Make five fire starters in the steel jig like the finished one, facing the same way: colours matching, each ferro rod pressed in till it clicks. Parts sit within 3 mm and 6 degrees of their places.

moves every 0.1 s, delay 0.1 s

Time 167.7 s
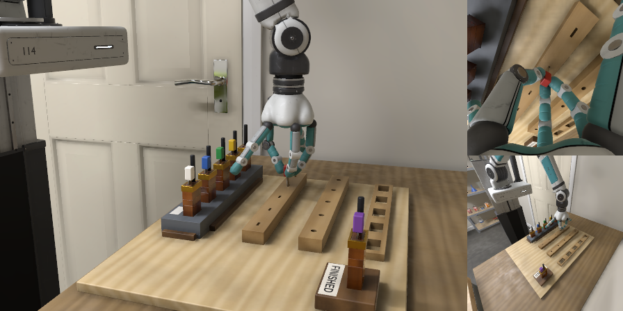C514 R526566484500600500575500433011t500487648i612463630m507511648r492511647l388464629e469419483

R498477500t500507496i499500501m496495496r503496497l502501502
R497463501t500510495i496501504m494493495r504496496l506502505
R493456505501500500500t500508496i493502506m496494496r503496497
R484459516502500500500i493503506r504496497l506502505
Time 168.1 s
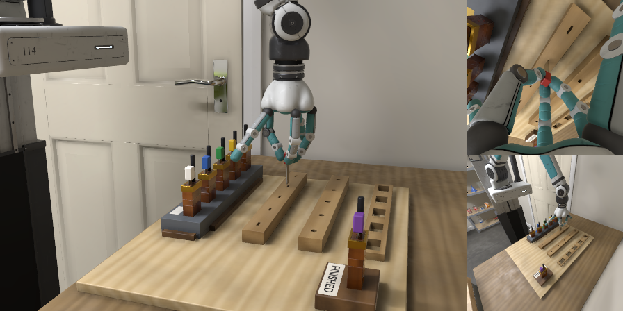C514 R526558485500600500575500433009t500487647i611464631m507510647r492510647l390464631e464413483

R475467526502500501500t500508496i494502505m495493495r504495496l506502505
R469480534502500501500i494502505m495492495r505495496l506502505
R466491537503501501500t500509495i494502504m494492495l506502504
R467497534t500508496i496501503m495493495r504496497l506502504
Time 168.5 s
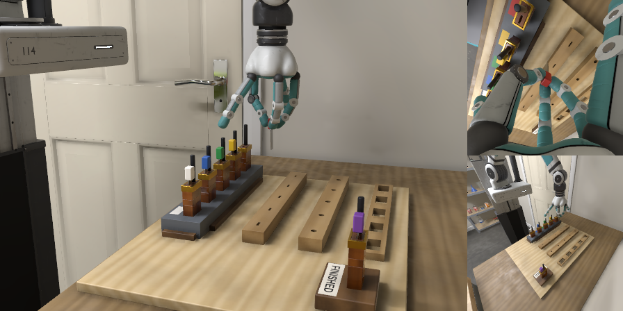C514 R517544495500600503575502433009t500488647i604466637m507510647r492510646l397467637e453402487

R473499529502500500500m494492495l506502504
R481503519t500509495i497501502r505495496l506502504
R488506510i499500500
R494504504l502500501
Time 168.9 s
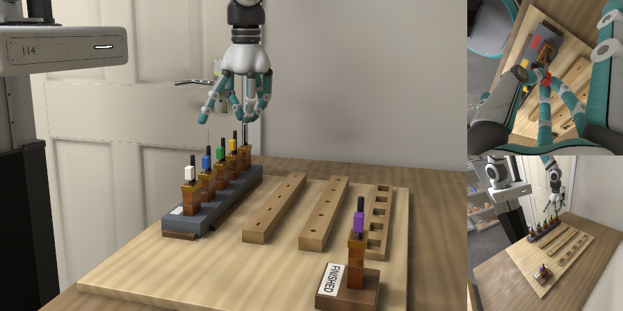C514 R506544507500600505574503433009t500488647i599468640m507510647r493510646l404469642e447399492

R498501501t500507496i499500500m495492495r504496497
R499499500501500500500t500506497i496502502m496493496r503497498
Ri495502503
Ri495502503
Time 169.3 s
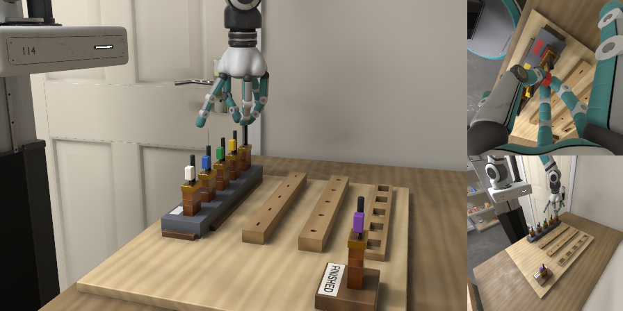C514 R505545509499600506574504433009t500488647i597468641m507510647r493510646l406469643e448399492

R499499499i496501502
R500500499499500501500
R500501499498500502500
R499501499
